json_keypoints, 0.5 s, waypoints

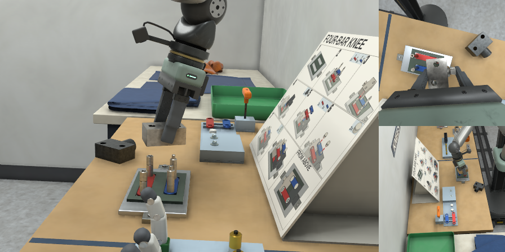R 258 -405 91, -9 27 -96, 95 32 0, 65. Camera -444 -470 282, 97 3 -25, 4 -100 4
{"arm": {"points": [268.9, -437.9, 206.1, 218.3, -418.4, 91.0, 298.6, -391.5, 91.3]}}

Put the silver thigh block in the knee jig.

{"arm": {"points": [245.2, -440.4, 204.9, 207.8, -406.8, 89.8, 282.4, -405.2, 90.1]}}
